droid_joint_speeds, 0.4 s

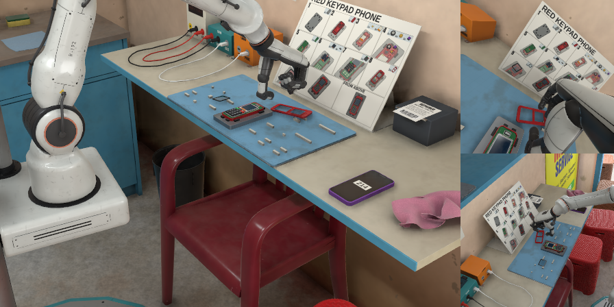R joints -3 14 105 -4 28 -12, 691 57 60, -1 -2 -100, 99 10 -1, 29, tips 23 31 156, 23 102 157, 9 62 105, -14 57 93, -31 55 84. Torso joints 449. Base. Camera -131 -1332 791, 37 79 -49, 90 -44 -2

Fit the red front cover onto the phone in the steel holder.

[0.18, 0.26, -0.33, 0.82, 0.36, -1.58, 0.79, 0.000, 0.000, 0.000, 0.000, 0.000, 0.000, 0.000, 0.000, 0.000, 0.000, 0.000, 0.000, 0.000, 0.000, 0.000, 0.000, 0.000, 0.000, 0.000]
